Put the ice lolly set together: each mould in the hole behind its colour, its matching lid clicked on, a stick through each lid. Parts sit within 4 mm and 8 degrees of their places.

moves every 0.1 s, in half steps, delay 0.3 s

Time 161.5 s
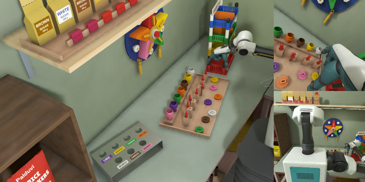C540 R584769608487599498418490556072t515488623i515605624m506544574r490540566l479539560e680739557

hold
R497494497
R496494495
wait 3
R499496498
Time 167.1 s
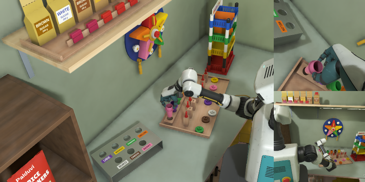C540 R510782548500600500407500536020t515521624i515568625m506544572r490540564l479539558e602770518

R436468415500478500500m500500497r500500497l500500498
R436484413499478498500m500500497r500501497l500500498
R436494413499478498500
R436502413500478500500t501513498m500500497r500501498l500501498
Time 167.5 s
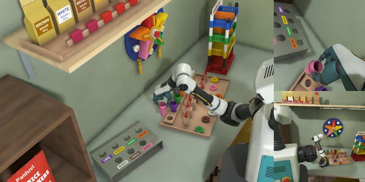C540 R500769535499600500402499520019t515522624i515568625m506544569r490540561l479540555e583772512

R436508413500478500500
R440516418500478500500
R447522426500480500500m500501498r500501498l500501499
R459526441501484502500
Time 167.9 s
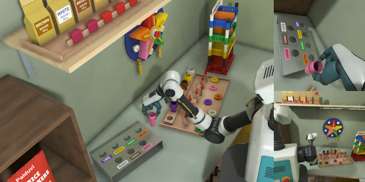C540 R486769517500600499400500504019t515522624i515568625m506544565r490541558l478541553e560775491

R471532455501486502500
R483526472
R493512488500496500500
hold
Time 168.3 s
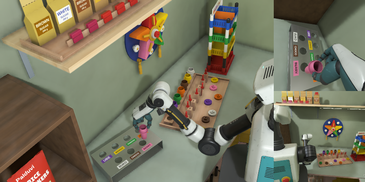C540 R475775503500600500400500490020t515522624i515568625m506545563r490542556l478542551e551774474

hold
hold
hold
hold
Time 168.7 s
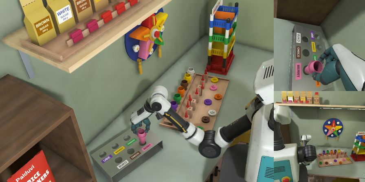C540 R473778501500600500401500487020t515522624i515568625m506545563r490542556l478542551e551774471

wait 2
R501522497
R501546497
R501558497
R501554497
R501542497
R501526497
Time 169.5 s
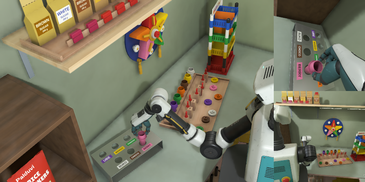C540 R473783501500600500401500487020t515522624i515568625m506545563r490542556l478542551e553776470

R501510497
hold
Rt502513497r499501500
hold
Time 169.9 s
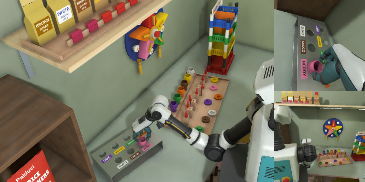C540 R473792501500600500401500487020t515522624i515568625m506545563r490542556l478542551e557779469

Rt502510498i501491498r500501500
R501498497t500503500i500497500r501500500
R501500497t499499500i500501500
R501498497t499497500i500503500r500499500
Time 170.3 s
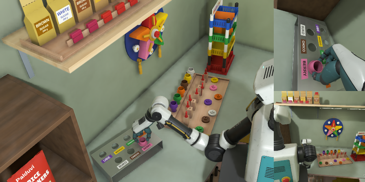C540 R473793501500600500401500487020t515522624i515568625m506545563r490542556l478542551e557779469

R501492497t500495500i501504500
R501470497t500490500i500512500m500499505r500498503l501498502
R505448502500502500500t500493500i500510500m500498507r500499506l500499503
R525446533500514500500i500506500m500498507r500499506l500498506
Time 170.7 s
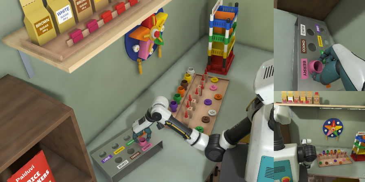C540 R473793501500600500401500487023t515520624i515571626m506545563r491542556l478542551e557779469

R548460567500526500500m500500506r500500503
R562474588500530500500m500500504r500500502l500500503
R566482591500532500500m500501503r500500502l501500502
R566488591500532500500m500500502
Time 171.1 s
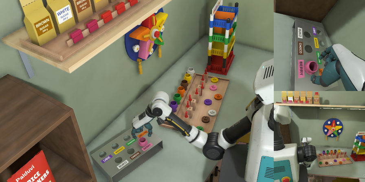C540 R475785503500600500400500491035t515512624i515581626m506543569r490540561l478540555e556778472

R564490587500532500500r500500502
R564492587502532499500t500501500r500500502l500500501
R566494591502532499500
R565498589500532500500
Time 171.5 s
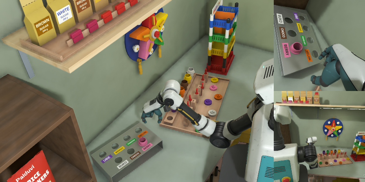C540 R489782523500600499401500515036t515512624i515581626m506544574r490540564l479539559e568780490

R566498591500532500500
R564502587500530500500
R560508582502530499500
R551518569503526501500
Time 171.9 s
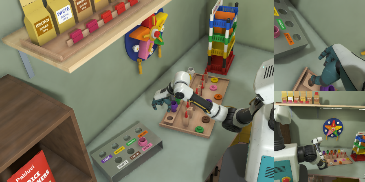C540 R502781543500600500407500537035t515512624i515581626m506543574r490540566l479539559e587776509

R539524554501522502500
R521516528500514500500
R507504508
hold
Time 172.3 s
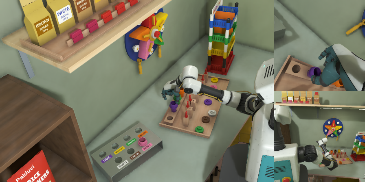C540 R515784560500600500417500556035t515512624i515581626m506543574r490540566l479539559e606765522

hold
hold
hold
R499518498t500505500i500495500
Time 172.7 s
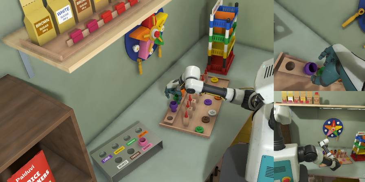C540 R518786564500600500421500561035t515512624i515581626m506543574r490540566l479539559e610763523

R497538497
R497540497i500495500
R499528498t500504500i500494500
R501512497t500504500i500494500
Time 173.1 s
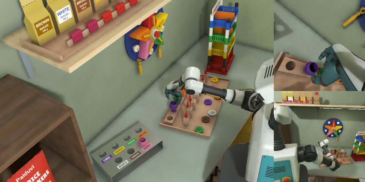C540 R518789564500600500421500561031t515515624i515579626m506543574r490540566l479539559e609764523

R501502497t500504500i500494500
Rt500504500i500494500
Rt500504500i500496500
Ri500495499
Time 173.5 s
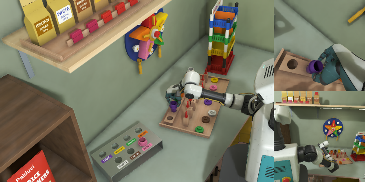C540 R517795564500600500421500561023t515520624i515572626m506543574r490540566l479539559e609768519

Rt501508498i501491497m500500498r500500498l500500498
Rt501513497i502486496m500500497r500500497
R499492498m500500497l501500497
R499472498t500514497m500500497r500500497
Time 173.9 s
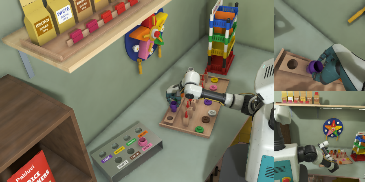C540 R517795564500600500421500561021t515521625i515569626m506543574r490540566l479539559e609768519

R499446498m500500497r500500497l501501498
R499426498m500500497l500500498
R495422491i501487497m500500497r499500497l500500498
R467438469500494500500
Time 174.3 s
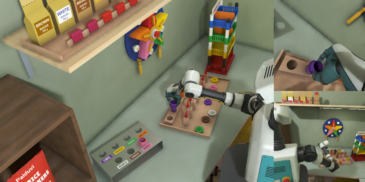C540 R517792564500600500421500561019t515522624i516568625m506543570r491540562l479539556e609767520

R437460445500488500500t501513498m500500497r500501497l500501498
R416478429500486500500
R412482424502486499500m500500497r500501498l500501498
R412486424501486497500
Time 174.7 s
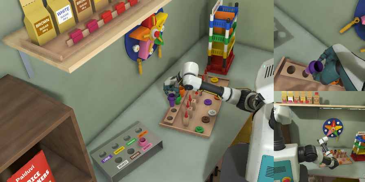C540 R513778561499600500419500559019t515522624i515568625m507543567r490540559l479540554e604764523

R418488428500488500500
R418490428500486500500t502513497m500501499r500501499l500501499
R418490428500486500500
R415490425500486500500
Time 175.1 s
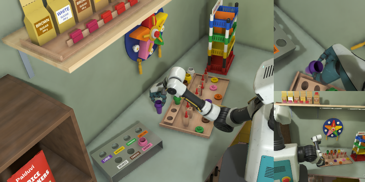C540 R494775545500600500414500550019t515522624i515568625m507544564r490541557l478541552e575774506

R417492424501486502500
R417494424501486502500
R418494428500488500500
R415494427500488500500
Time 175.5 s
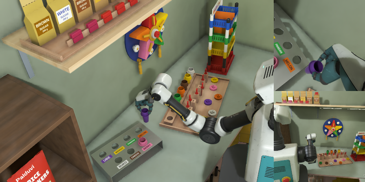C540 R476774530500600500409500541019t516522624i515568625m507544563r490542556l478542551e555772489

R415494427501486502500
R417496424501486502500
R417498426501486502500
R417500426501486502500
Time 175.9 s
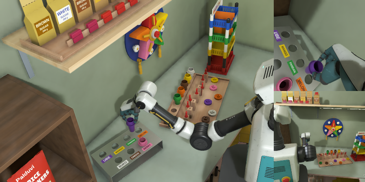C540 R458773515501600500405501532019t516522624i515568625m507544563r490542556l478542551e542765475

R418500428500488500500t500512498m500501500r499501500
R424502432500488500500
R433506440501488502500
R446514452501492502500
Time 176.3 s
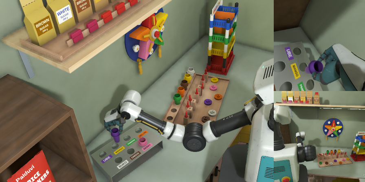C540 R440774499500600500402500522019t516522624i515568625m507545563r490542556l478542551e532755467

R458518462501494502500
R479512478
R495502493499498503500
hold
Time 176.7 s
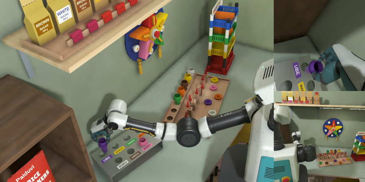C540 R426777488501600501401501515020t515522624i515568625m507545563r490543556l478542551e525742463

hold
R501522497
R501546497
R501558497
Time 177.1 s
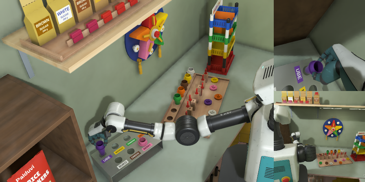C540 R424778486500600500401500513020t515522624i515568625m507545563r490543556l478542551e524739463

R502554499
R504542499
R504526499
R501508497
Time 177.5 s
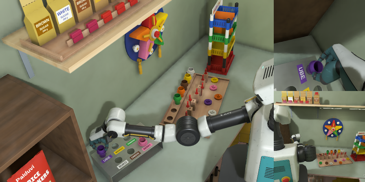C540 R424788486500600500401500513020t515522624i515568625m507545563r490543556l478542551e525741463

hold
hold
hold
R503498497t500507499i501494499
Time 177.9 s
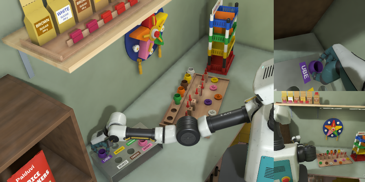C540 R424793486500600500401500513020t515522624i515568625m507545563r490543556l478542551e525741464

R503500497t500501500i500499500
Rt500498500i500502500
R501492497t500496500i500504500
R501470497t500490500i500511500m500499503r500499502l500499501
R505448502t500490500i500512500m500499506r500499504l501498505
R527452520500504500500t500495500i500508500l500499503
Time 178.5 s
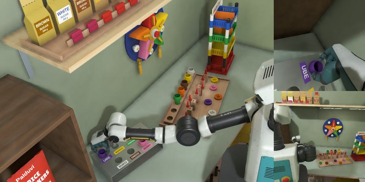C540 R424793486500600500401500513022t515521625i515570626m507545563r490543556l478542551e525741464

R551468541499508498500i500502500m500500506r500499506l501499505
R568482556499510498500m500499505l501499504
R576484566500510500500t500501500m500499505r500499504
R583488574502512499500r500500502l500500502
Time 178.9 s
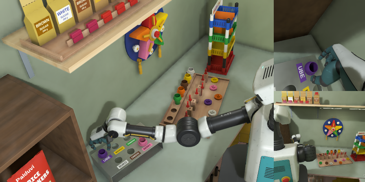C540 R426786488500600500401500514037t515511625i515581626m507544568r490542560l478540554e526744463

R582488572502512499500r500500502
R583490574499512498500l500500501
R583492574499512498500
R583492574500512500500
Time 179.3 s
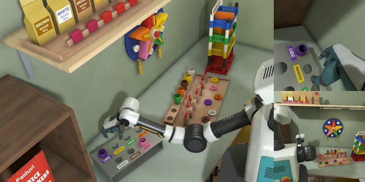C540 R441783502500600500402500522035t515512625i515581626m506543574r490541565l479539559e534758467

R583494574500512500500
R583494574499512498500
R580494573499512498500
R583494574502512499500
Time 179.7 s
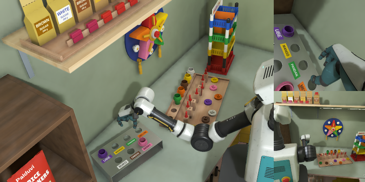C540 R459782518500600500405500531035t515512625i515581626m506543574r490541566l478539559e544767476

R582496572500512500500
R583496574500512500500
R583496574500514500500
R583498574500514500500
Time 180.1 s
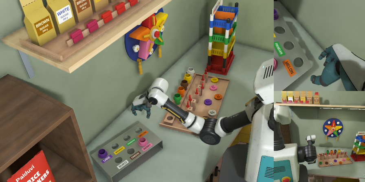C540 R476781534500600500408500539035t515512625i515581626m506543574r490541566l478539559e557773490

R582500572500512500500
R582500572500512500500
R582500572500512500500
R580502571500512500500
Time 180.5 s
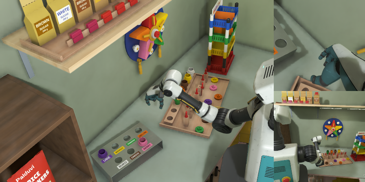C540 R494782551500600500412500548035t515512625i515581626m506543574r490541566l478539559e575774506

R577504570500512500500
R570510563500510500500
R560516552500510500500
R544516537
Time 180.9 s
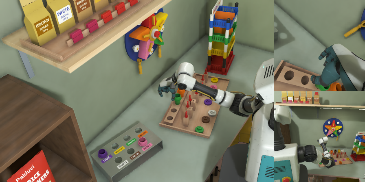C540 R511783567500600500417500555035t515512625i515581626m506543574r490541566l478539559e599765522

R521508516502504499500
hold
R499498496500500500500
hold
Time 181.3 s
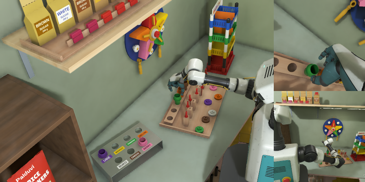C540 R524786578500600499421500561035t515512625i515581626m506543574r490541566l478539559e616752531

hold
R500518500t500505500i500495500
R500536500
R499538498i500495500
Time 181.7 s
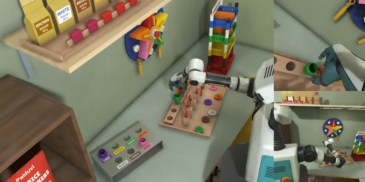C540 R524787579500600500421500561035t515512625i515581626m506543574r490541566l478539559e617751531

R499528498t500504500i500494500
R499514496t500504500i500494500
Rt500504500i500494500
Rt500505500i500494500
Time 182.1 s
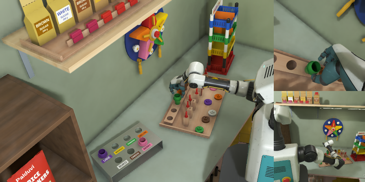C540 R524793579500600500421500561028t515517625i515576626m506543574r490541566l478539559e615756528

Rt500505500i500494500
Rt500503499i500496499
Rt500507498i501492497m500500498r500500499l501500499
Rt501512497i502488496m500500497r500500497l501500497
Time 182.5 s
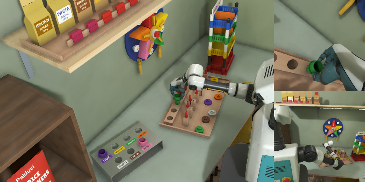C540 R524795579500600500421500561021t515520625i515570626m507543574r490541566l478539559e615757527

R501492497t501514497i502487497m500500497
R502462499m500500497r500500497l501500497
R499430496m500500497r500500497l501500498
R485410482502496499500m500500497l501500498
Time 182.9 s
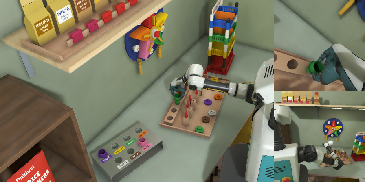C540 R524795579500600500421500561019t515521624i515568625m507543573r490541565l479539558e615757527

R468408465500494500500m500500497r500500497l500500498
R449426449500492500500
R436446436500492500500m500500497r500501497l500500498
R426462427500492500500
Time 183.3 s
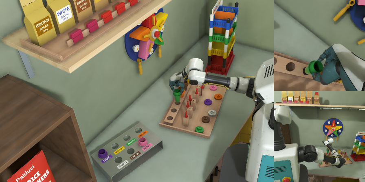C540 R523783578500600500420500561019t515522624i516568625m507543569r490540561l479539555e615751531

R423472424500492500500m500500497r500501498l500501498
R422480422500492500500
R424486422502492499500
R424492422502492499500m500501499r500501499l500501499
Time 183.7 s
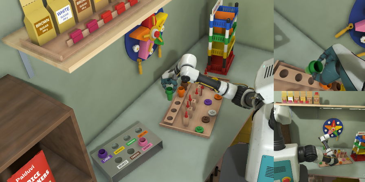C540 R511771566499600500417500556019t515522624i516568625m507543565r490541558l479539553e596762525

R424496422499494498500
R424498422500494500500
R424500422500492500500
R427504423500492500500
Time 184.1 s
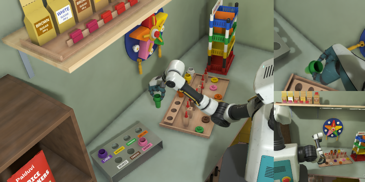C540 R494768550500600501414499551019t515522624i516568625m507544563r490542557l478541551e569770508

R425506423500492500500
R427510423501492502500
R427512425501492502500
R434516431500494500500
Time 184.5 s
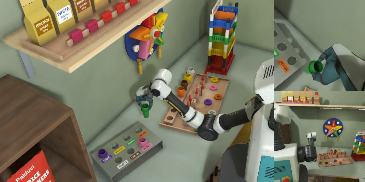C540 R477769533500600500411500546019t515522624i516568625m507544563r490542556l478541551e551769489

R441518439500494500500
R452524450
R465526462501496502500
R483516478
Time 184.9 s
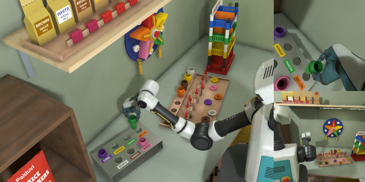C540 R461773518500600500409500541019t515522624i516568625m507544563r490542556l478541551e542765474

R497504491
hold
hold
R500522500t502513498m500501500r499501499l500501500
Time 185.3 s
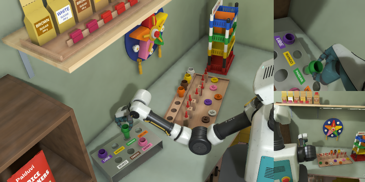C540 R453778510500600500408500539019t515522624i516568625m507544563r490542556l478541551e539764468

R500548500498500501500
R500560500
R502552499499500503500
R501540497
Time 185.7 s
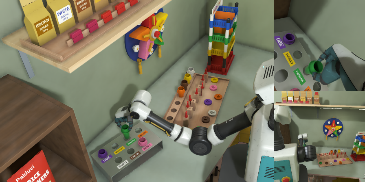C540 R453780510500600500408500539019t515522624i516568625m507545563r490542556l478541551e540764468

R501524497
R501508497
hold
hold
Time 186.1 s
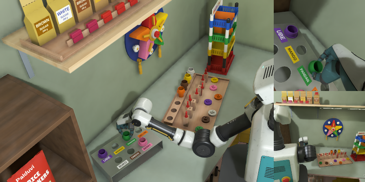C540 R453792510499600499408500539020t516522624i516568625m507545563r489543556l478542551e543768468

hold
R501500497t501506499i501494499
Rt499500500i500499500
Rt500498500i500502500
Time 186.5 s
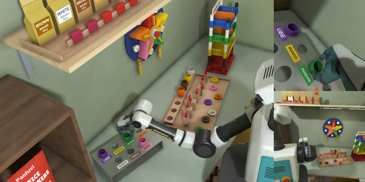C540 R453793510499600499408500539020t516522624i516568625m507545563r489543556l478542551e544769468

R501494497t500496500i500504500
R501470497t500490500i500512500m500499503r500499502l500499501
R505448502t500490500i500512500m500499506r501497503l501498505
R530446529500506500500t500495500i500508500r500499505l500499503
